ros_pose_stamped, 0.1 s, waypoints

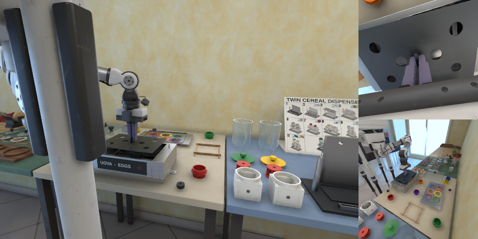R 556 -4 128, 1 0 -100, -4 -100 0, 5. Base. Camera -71 -345 370, 94 23 -23, 24 -97 1
pose: {position: {x: 0.5564, y: -0.0043, z: 0.1277}, orientation: {x: -1.000, y: 0.019, z: -0.004, w: 0.001}}
gripper: {position: 0.0054}
base: {forward: 0.0000, left: 0.0000, turn_left: 0.000}

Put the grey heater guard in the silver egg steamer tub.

pose: {position: {x: 0.5550, y: -0.0028, z: 0.1219}, orientation: {x: -1.000, y: 0.004, z: 0.000, w: 0.002}}
gripper: {position: 0.0000}
base: {forward: -0.0005, left: 0.0001, turn_left: 0.000}
